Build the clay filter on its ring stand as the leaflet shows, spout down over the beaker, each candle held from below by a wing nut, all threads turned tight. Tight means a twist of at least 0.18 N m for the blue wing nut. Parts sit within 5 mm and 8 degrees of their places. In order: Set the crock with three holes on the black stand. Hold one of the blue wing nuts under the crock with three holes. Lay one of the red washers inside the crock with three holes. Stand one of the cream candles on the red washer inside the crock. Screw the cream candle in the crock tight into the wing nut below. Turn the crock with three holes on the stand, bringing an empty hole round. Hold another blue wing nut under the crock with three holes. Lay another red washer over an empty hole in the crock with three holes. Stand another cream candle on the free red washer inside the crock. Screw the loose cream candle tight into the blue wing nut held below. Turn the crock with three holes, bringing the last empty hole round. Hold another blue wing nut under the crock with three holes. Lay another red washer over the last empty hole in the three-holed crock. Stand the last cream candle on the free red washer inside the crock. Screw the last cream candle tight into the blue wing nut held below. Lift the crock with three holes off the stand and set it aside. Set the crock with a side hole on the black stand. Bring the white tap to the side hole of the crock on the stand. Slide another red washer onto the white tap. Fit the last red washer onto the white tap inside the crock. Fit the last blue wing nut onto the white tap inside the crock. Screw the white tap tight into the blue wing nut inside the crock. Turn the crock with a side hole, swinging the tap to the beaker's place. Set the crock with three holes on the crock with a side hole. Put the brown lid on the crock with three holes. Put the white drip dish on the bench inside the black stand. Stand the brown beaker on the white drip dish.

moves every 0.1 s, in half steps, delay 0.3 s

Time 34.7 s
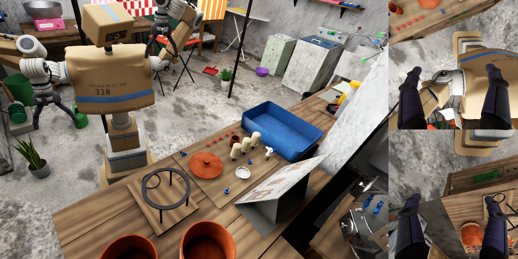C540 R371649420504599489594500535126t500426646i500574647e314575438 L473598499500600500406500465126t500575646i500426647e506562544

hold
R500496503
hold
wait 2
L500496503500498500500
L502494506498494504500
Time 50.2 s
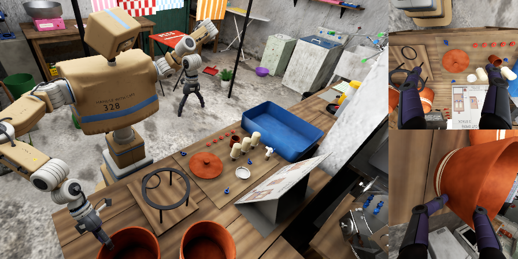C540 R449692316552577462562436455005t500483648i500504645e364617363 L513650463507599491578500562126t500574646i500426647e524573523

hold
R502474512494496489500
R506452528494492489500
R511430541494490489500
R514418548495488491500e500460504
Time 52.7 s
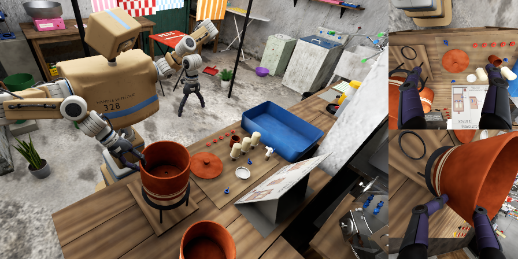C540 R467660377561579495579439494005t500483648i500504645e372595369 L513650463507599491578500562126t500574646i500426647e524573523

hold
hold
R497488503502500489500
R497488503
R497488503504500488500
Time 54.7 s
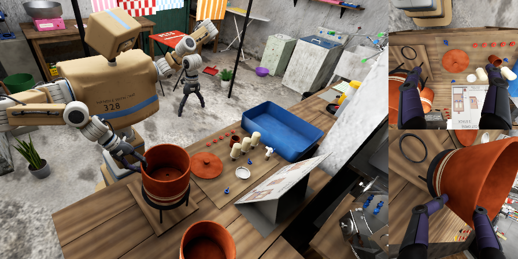C540 R467664377562578496578438492005t500483648i500504645e371598368 L513650463507599491578500562126t500574646i500426647e524573523

hold
hold
hold
hold
R496488501
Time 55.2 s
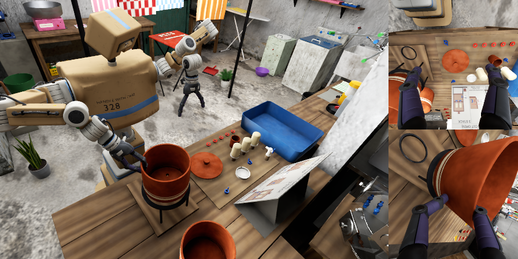C540 R467664377562578496578438492005t500483648i500504645e371598368 L513650463507599491578500562126t500574646i500426647e524573523

R496490501
R496490501
R496490501
hold
R496490501
R496490501
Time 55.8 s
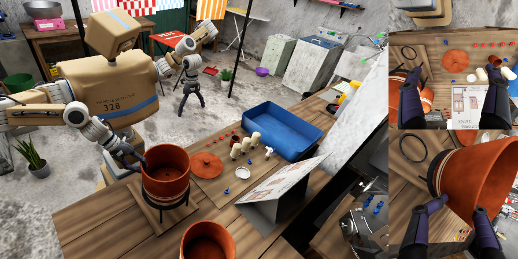C540 R467664377562578496578438492005t500483648i500504645e371598368 L513650463507599491578500562126t500574646i500426647e524573523

R496490500
hold
hold
hold
hold
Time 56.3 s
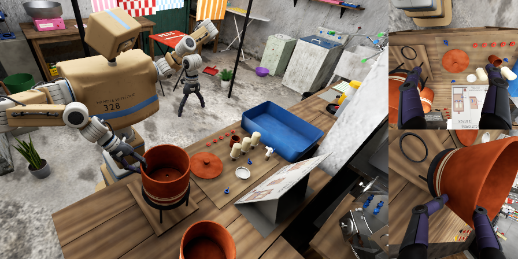C540 R467664377562578496578438492005t500483648i500504645e371598368 L513650463507599491578500562126t500574646i500426647e524573523

hold
hold
hold
hold
hold
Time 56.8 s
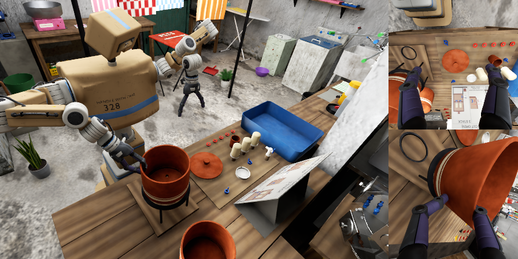C540 R467664377562578496578438492005t500483648i500504645e371598368 L513650463507599491578500562126t500574646i500426647e524573523

hold
hold
hold
hold
hold
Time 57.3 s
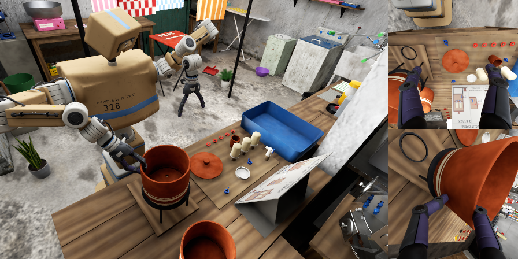C540 R467664377562578496578438492005t500483648i500504645e371598368 L513650463507599491578500562126t500574646i500426647e524573523

hold
hold
hold
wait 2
R499490503
R497492503
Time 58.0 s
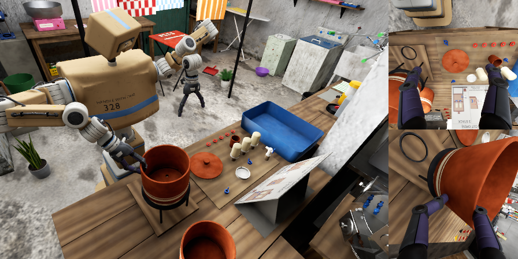C540 R467664377562578496578438492005t500483648i500504645e371598368 L513650463507599491578500562126t500574646i500426647e524573523

R497494503
R497494503
R497496503
R497498503
R497500503
R497498503
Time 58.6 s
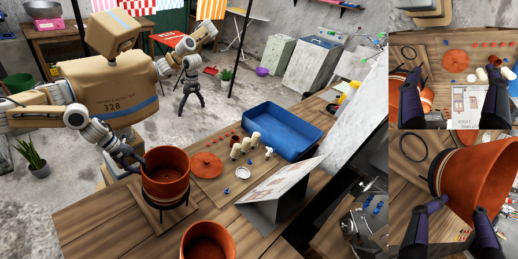C540 R467666377562578496578438492005t500483648i500504645e371599367 L513650463507599491578500562126t500574646i500426647e524573523

R497494503
hold
hold
R497492503
R497498503
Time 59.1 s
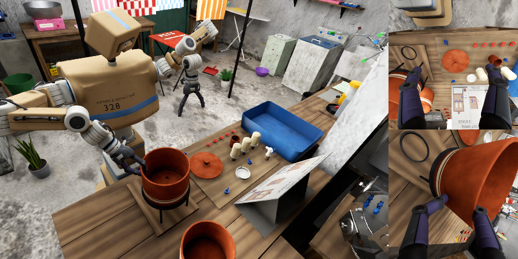C540 R467668377562578496578438492005t500483648i500504645e372601367 L513650463507599491578500562126t500574646i500426647e524573523

R496502501
R499500503
R499498503501500491500
R500500504500500496500
hold
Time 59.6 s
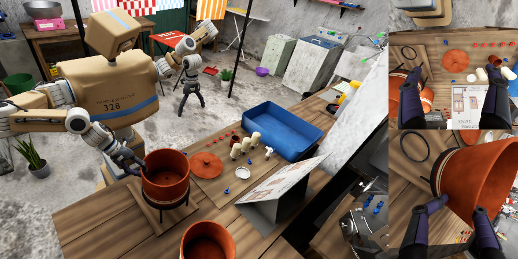C540 R467670377562578496578438492005t500483648i500505645e372602367 L513650463507599491578500562126t500574646i500426647e524573523

hold
R500500504499498503500e531486514
R500500504499498515500e553472523
R500500504499500520500
R500498504499500522500t500532482i500465474
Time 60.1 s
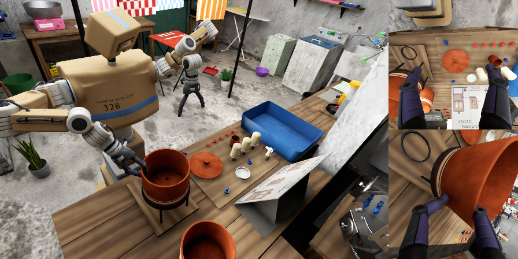C540 R467670377558581496581442492004t500484647i500505645e375599368 L513650463507599491578500562126t500574646i500426647e524573522

R500498504498500524500
R501508504497500533500t500524488i500472482
R499508503498500524500t500508497i500490495
R497506503t500498501i500501501
Rt500496500i500503500
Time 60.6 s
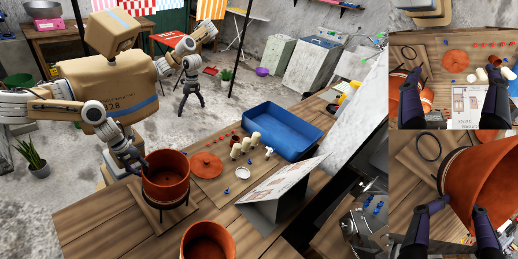C540 R467671377535593495593464493001t500487646i500505645e388593374 L513650463507599491578500562126t500574646i500426647e524573522

Rt500494500i500505500
Rt500487499i500517500
Rt500490499i500516501
Rt500496499i500512501
Rt500501500
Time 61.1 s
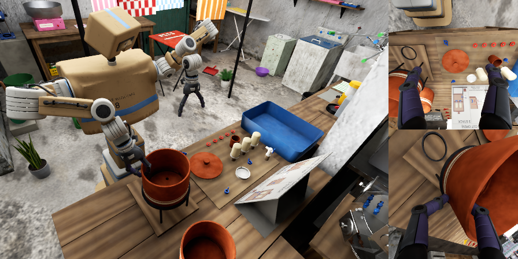C540 R468672377534594495594465493021t500477646i500515645e390592376 L513650463507599491578500562126t500574646i500426647e524573522

hold
R496494501
R497474499500496500500t500501500
R497450499501492502500
R497430499503488501500
R496424501503488503500
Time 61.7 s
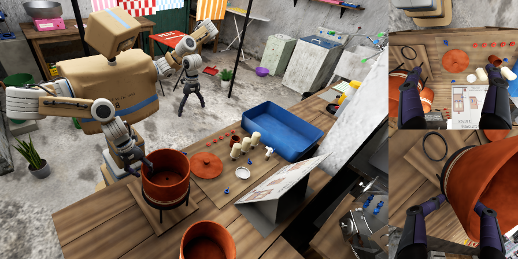C540 R467670377534594495594466494030t500476646i500523646e390592376 L513650463507599491578500562126t500574646i500426647e524573522

R496428501503488501500
R499444503503490501500
R498466501
R498488501
hold
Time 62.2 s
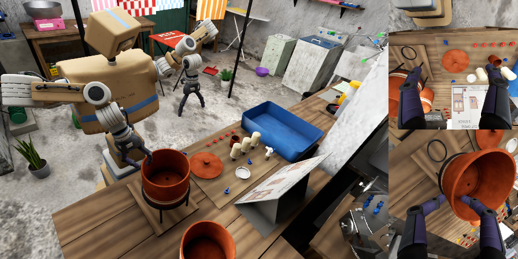C540 R467652377533594501594467503030t500477646i500523646e388584380 L513650463507599491578500562126t500574646i500426647e524573522

hold
hold
hold
R496498500
R494500500
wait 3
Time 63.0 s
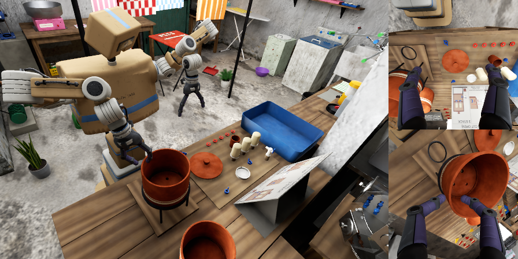C540 R467652377533595501594467503030t500477646i500523646e388583381 L513650463507599491578500562126t500574646i500426647e524573522

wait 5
R492498512502472495500t500505500i500496501 L524518512495494504500t500489500i500511500
R483500523507444489500 L551538524488488509500t500488500i500512500
R480504533510426481500t500505500i500496500 L571552531485482512500t500489500i500511500
R479506536513418472500t500501500 L581558534483478513500t500492499i500510499
R478510534512420464500t500507498i500490497e448542464 L581560534485474512500t500494500i500511500e535582570
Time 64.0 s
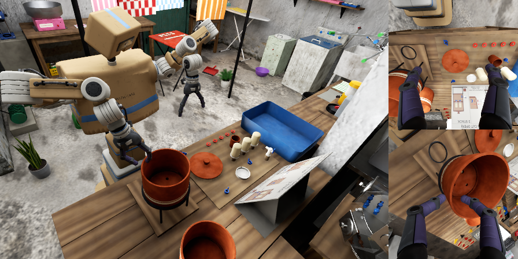C540 R466652378534594507592465515026t500479646i500522647e385585378 L517653464505599489576503564120t500569647i500432647e529578527

R478514532511422455500t500502500i500497500e449548466 L580560537486470509500t500495500i500511500
R480518531510426445500t500507498i500491497 L582560536488466507500t500494500i500512500e523588556
R481520530507432440500t500499501i500501501 L582560536491464503500t500493500i500512500
R483524530505442432500t500498501i500502501 L581562534494462502500t500492500i500512500
R483530530504448424500 L583562535496458501500t500492500i500512500
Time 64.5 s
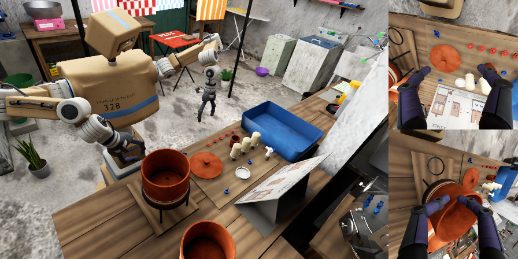C540 R462655388544579543547439564013t500485645i500514646e371596369 L538669473498597475559521578092t500557646i500448647e538600545

R487532528498460420500 L581558534499458498500t500492500i500512500
R487536528494470415500 L583560533504456494500t500492500i500512500e508532497
R488538526489482412500 L580558532508458493500t500492500i500512500e511522483
R490542525484494410500 L582558531512458491500t500489500i500512500e515518471
R493544526478506412500 L586552526515458488500t500488500i500512500
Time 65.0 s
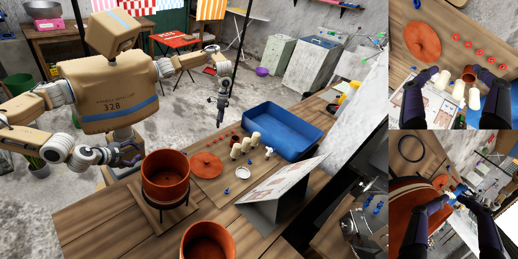C540 R459661396559545567470435570015t500484646i500515646e359618363 L560686482504596472528526593062t500544646i500466647e539614551

R493546526471518417500 L591546522517460489500t500488500i500506500
R493548528463530424500 L599532513519462489500t500488500i500506500e523502413
R494550530456540429500 L599524504521464488500t500487500i500504500
R497550533452546439500e501588525 L581526495519470489500t500497499i500506498
R502548533450550450500e515588529 L559530491515478490500t500489496i500519493
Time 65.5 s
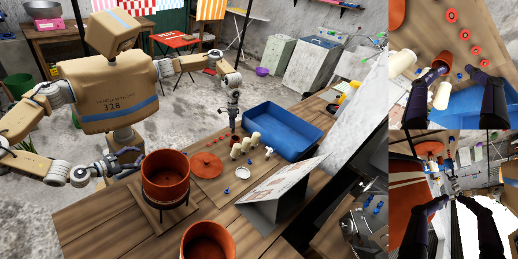C540 R458672403579506561440489579015t500484646i500516646e351640365 L583701490518598489494512599031t500528646i500481647e544616538

R517536534455544465500 L532520495510488492500t500496499i500505498
R530520529469532480500 L509506497t500488497i500513495
R524506519485518493500 Lt500501502i500490504
R507502508495508498500
hold
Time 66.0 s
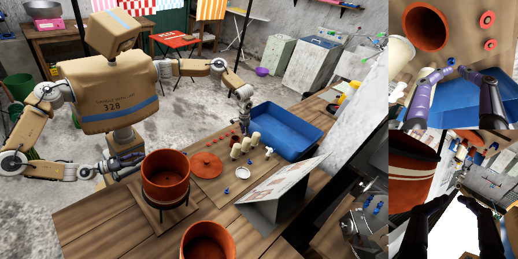C540 R461682410594486530479544587015t500484646i500516646e355660371 L600708490524597507474500597005t500515644i500494643e546619520

Li500495501
hold
hold
hold
L496494501
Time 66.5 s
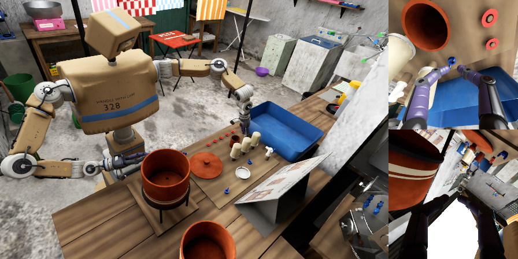C540 R463683411595485526484548586015t500484646i500516646e356662372 L600708489525597506475500597015t500516646i500484646e546619520

hold
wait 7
L497496503501514502500
L496496506501530502500
L495496508500542500500
L495498508500548500500
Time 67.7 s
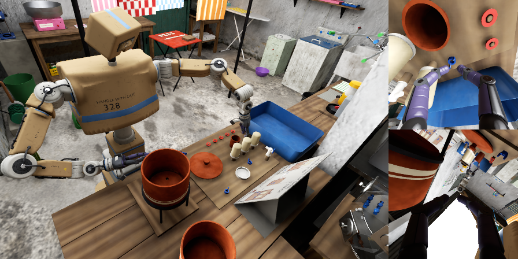C540 R463683411595485526484548586015t500484646i500516646e356662372 L600707490525597506476500597015t500516646i500484646e546619520

L496496506500544500500e500512530
L496496506499536498500
L498496505499520498500
hold
hold
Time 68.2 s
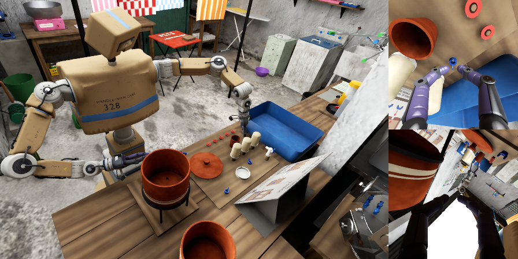C540 R463683411595485526484548586015t500484646i500516646e356662372 L599707491525597496515500599015t500516646i500484646e546620529

hold
hold
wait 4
L500518500
L503536501500502500500
L503542501
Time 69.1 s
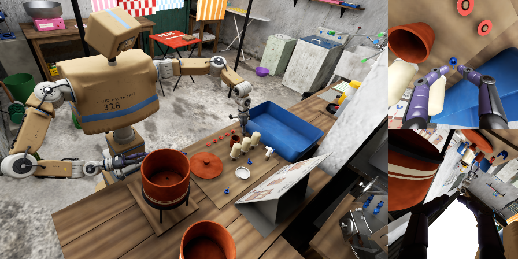C540 R463683411595485526484548586015t500484646i500516646e356662372 L599707491525597495518500598015t500516646i500484646e546620530

L503534501499502498500
L500526500
L500516500
L498508501
L498500501
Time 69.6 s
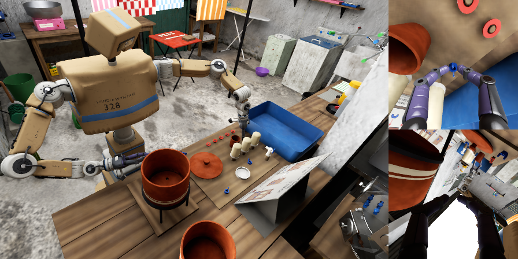C540 R463683411595485526484548586015t500484646i500516646e356662372 L601717491525597495519500598015t500516646i500484646e546625527

hold
Lt500495500i500505500
hold
hold
Lt500495500i500505500
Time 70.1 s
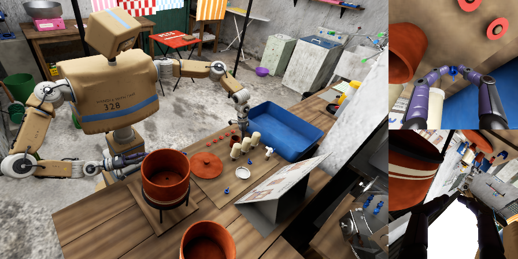C540 R463683411595485526484548586015t500484646i500516646e356662372 L601719491526597495520500598014t500515646i500485646e546626527

Lt500495500i500505500
Li500505500
Lt500499499i500502499
Lt500490495i500516492
Lt500480488i500530481
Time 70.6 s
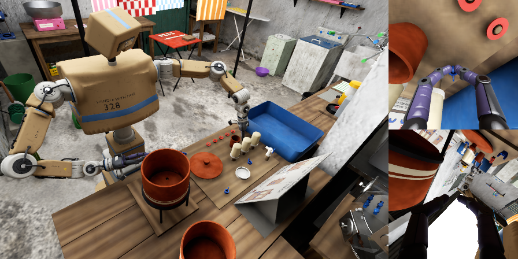C540 R463683411595485526484548586015t500484646i500516646e356662372 L601719491526597495520500598001t500509646i500491647e546626527

Lt500473483i500538473
Li500536474
L496490500
L493462498500506500500t500475485
L485430493499514498500
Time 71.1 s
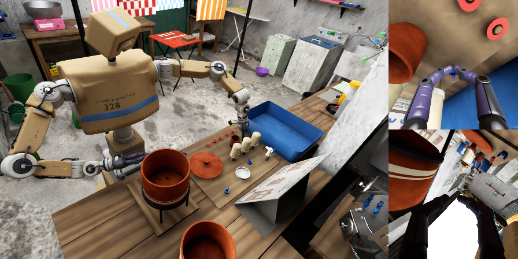C540 R463683411595485526484548586015t500484646i500516646e356662372 L601719491526597495520500598000t500506645i500493646e546626527

L460416479499528498500
L437420463499542496500
L423428454499550496500
L415434450499554496500
L412436447500558494500
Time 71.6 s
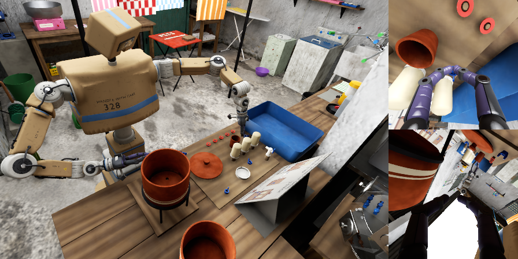C540 R463683411595485526484548586015t500484646i500516646e356662372 L592702486526596488542500591000t500506645i500493646e545619535

L412440447499558492500e495478508
L412440447500560489500e495474504
L413442449500562489500e497474491
L412442447502564489500
L411440445501564487500
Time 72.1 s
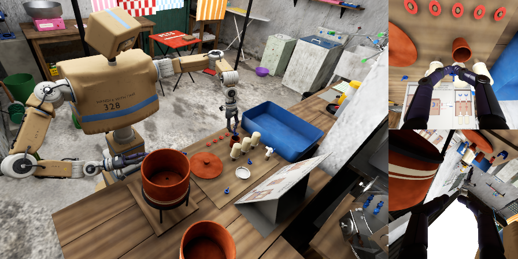C540 R463683411595485526484548586015t500484646i500516646e356662372 L572688473525594476578496562000t500506645i500493646e543614541

L410444446503566484500
L407452445502566482500
L404462442503566480500e497460452
L401470441502566478500e493458441
L399482439504564477500e493460430
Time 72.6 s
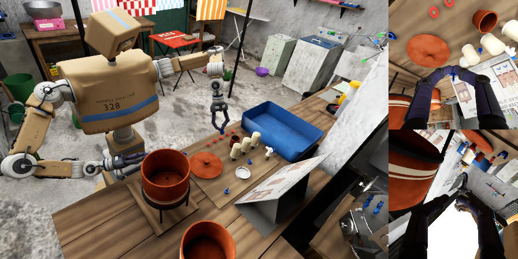C540 R463683411595485526484548586015t500484646i500516646e356662372 L550674459521591464598482510000t500506645i500493646e542606536

L399494439504564477500e492468422
L399500439504564477500e486472409
L400504439504562475500e479474403
L399504439504560475500e468474397
L399504439504558475500e457476395
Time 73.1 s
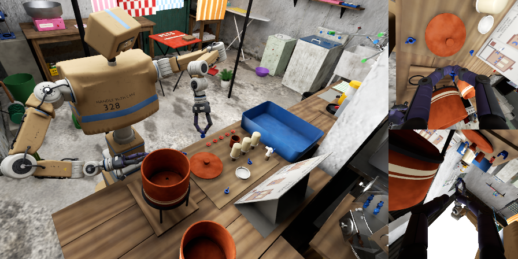C540 R463683411595485526484548586015t500484646i500516646e356662372 L525671443517589457581462455000t500506645i500493646e540596517

L401504441504554475500
L402506443504552477500
L400510443504550477500
L402516449502546478500
L413522460502534482500
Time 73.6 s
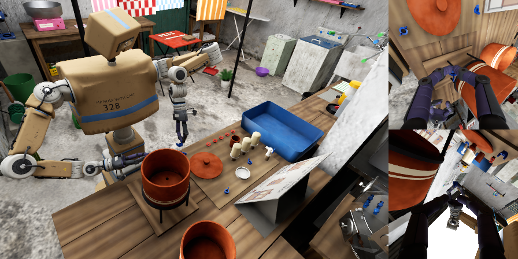C540 R463683411595485526484548586015t500484646i500516646e356662372 L499673426514587453539451422000t500506645i500493646e527590489

L430524473500522489500e442508441
L459516487
hold
hold
hold
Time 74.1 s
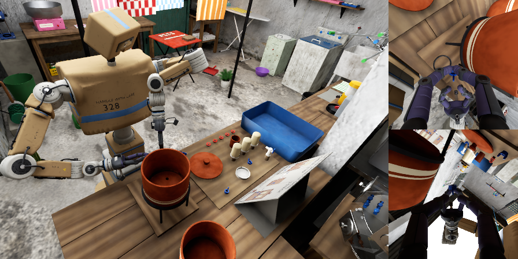C540 R463683411595485526484548586015t500484646i500516646e356662372 L479678416513586451510450414000t500506645i500493646e511591471

hold
hold
L501498504
hold
L503498503
hold
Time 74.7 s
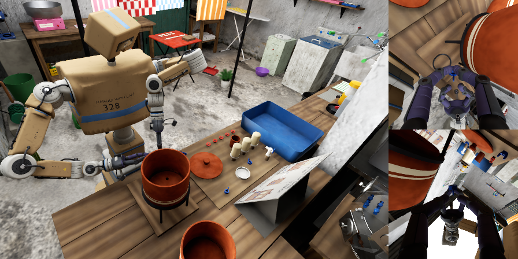C540 R463683411595485526484548586015t500484646i500516646e356662372 L479678416513586451510450414000t500506645i500493646e511591471

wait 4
Lt500476485i500537473
hold
hold
R518494508492502496500
R533490513485504495500
R540490515485504495500
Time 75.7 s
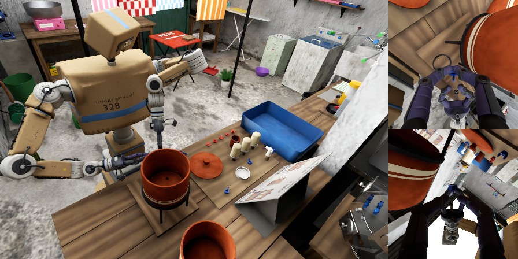C540 R463683411595485526484548586015t500484646i500516646e356662372 L480678416513586451510450414000t500506645i500493646e512591471

R537490514490502497500
R522492509495502498500
hold
R500498504
Rt500505500i500495500
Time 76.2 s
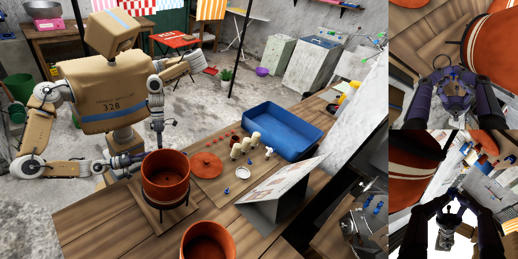C540 R471682413595483525488557582015t500484646i500516646e363664373 L480678416513586451510450414000t500506645i500493646e512591471

R501498502
Rt500505500i500495500
Rt500505500i500495500
Rt500505500i500495500
Rt500505500i500495500
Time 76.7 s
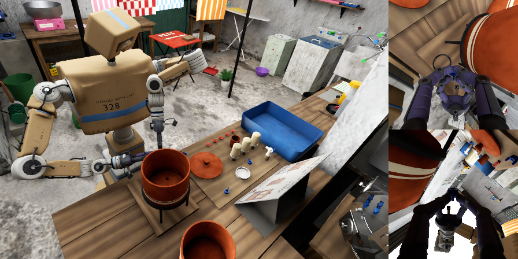C540 R471682413595483525489557582007t500488646i500512647e363664373 L480678416513586451510450414000t500506645i500493646e512591471

Rt500502499i500498499
Rt500511494i500483491
Rt500521488i500470481
Rt500527482i500462472
Rt500526483i500463473
Ri500463474
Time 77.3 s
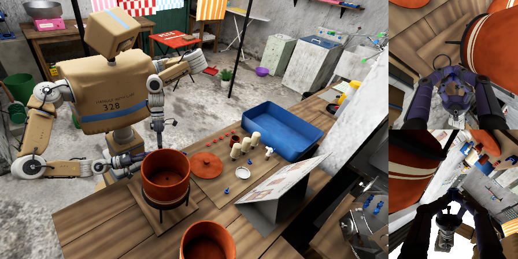C540 R471682413595483525489557582000t500492646i500508646e363664373 L480678416513586451510450414000t500506645i500493646e512591471

Rt500525484
Lt500484492i500534478
Lt500499501i500513495
Lt500530509i500476507
Lt500555504i500447505
Lt500557500i500437501
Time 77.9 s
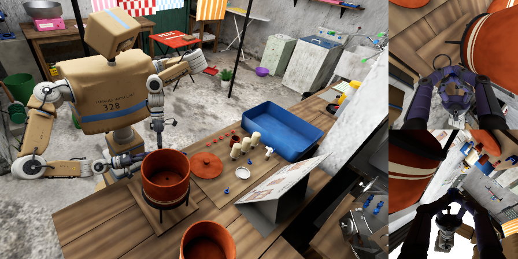C540 R471682413595483525489557582000t500494645i500507646e363664373 L480678416513586451510450414000t500508646i500493646e512591471

Lt500536495
Lt500519495i500474494
Lt500515495i500489496
Lt500516494
Lt500516494
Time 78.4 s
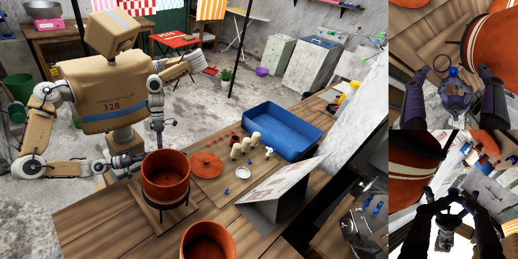C540 R471682413595483525489557582000t500494645i500508646e363664373 L480678417513586451510450414115t500562650i500431649e512591471

Lt500515494
Lt500513494
R496498501507500502500 L503492503t500499497i500508500
R487498499528498507500 L518476515500496500500t500491499i500512500
R478498499549494512500 L538468533501490502500t500488500i500512500
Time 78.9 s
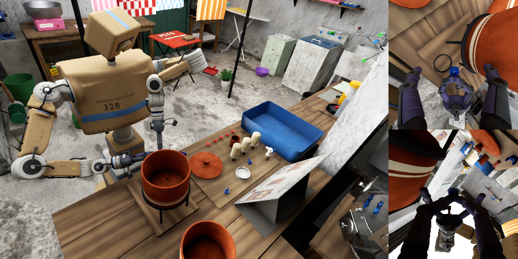C540 R471682413595483525489557582000t500494645i500508646e363664373 L480678417513586451510450414126t500572647i500426647e512591471

R482492504569492515500e484506504 L561484556503484501500t500488501i500511500
R495488508580492515500e494510507 L578508571505478502500t500492500i500511500
R503488508585492516500e497514510 L586520577506476504500t500494500i500511500
R503488508587490517500e495514510 L586524577508474504500t500495500i500511500
R503486509587490515500e497514510 L584526576508472505500t500494500i500511497
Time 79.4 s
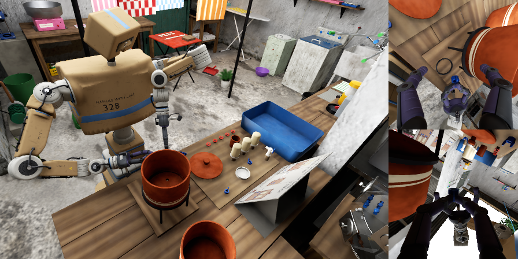C540 R468681413596482521481511597000t500494645i500508646e359666374 L492676427517587454520451415099t500559646i500443647e520588481

R503488508587490515500e498514511 L584524576508472505500t500493500i500511493
R505488507586490513500e500514511 L584524576511472507500t500492500i500512488
R505488507588492512500e500516511 L585524575511472507500t500492498i500512486
R503490508588492512500e500516513 L585524575512472508500t500492495i500511490
R503488508587492510500e500516513 L585522575510470509500t500492492i500504495
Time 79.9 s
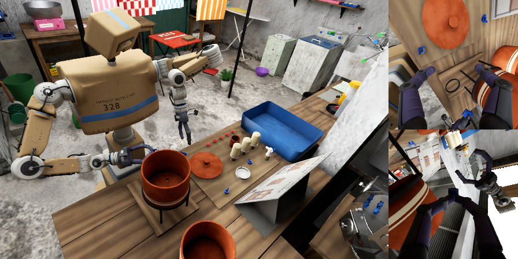C540 R469678414597481515476436573000t500494645i500508646e358670377 L515683447522591465543459420071t500549646i500461640e536595501

R503488508589490510500 L586524577510470511500t500491489i500503498
R505488507588490508500 L585524575510470511500t500489489i500501500
R504490505590492507500 L587524574512470510500t500491494i500502499
R504490505590494507500 L585522573510472511500t500495503i500510497e499530566
R502488506590492507500e507514512 L585522575510472511500t500505504i500501500e496526559
